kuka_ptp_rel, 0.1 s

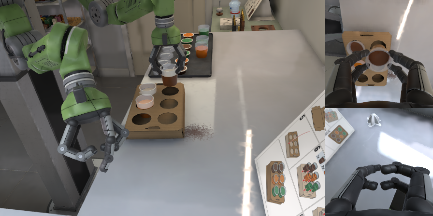R joints 36 -34 56 90 139 83 -91, 411 -529 180, 35 -61 -71, -87 -50 0, 0, tips 0 0 147, 18 11 108, -18 11 108, -18 -11 108. L joints -31 2 41 72 117 151 -27, 457 -33 133, 0 0 -100, 100 9 0, 42, tips 19 29 146, 18 -29 146, -18 -30 146, -18 30 146. Torso joints 825. Base. Camera 618 -856 545, -20 80 -56, 98 17 -9

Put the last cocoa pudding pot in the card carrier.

L: PTP_REL {A1 -0.11, A2 0.62, A3 -2.25, A4 0.81, A5 1.63, A6 -1.97, A7 1.74}
L: GRIP(27.1)
